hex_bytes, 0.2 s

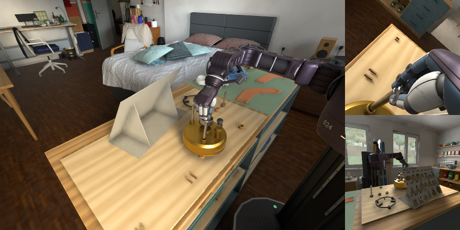R 120 362 493, 6 100 -5, -69 1 -72, 0, tips 13 31 105, 20 49 106, 5 37 102, -8 36 47, -18 35 43. Base. Camera 573, -1 58 82, 100 1 0

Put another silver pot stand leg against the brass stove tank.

805801847800800800FFF800800800800800800800800800800800800800800800800800800
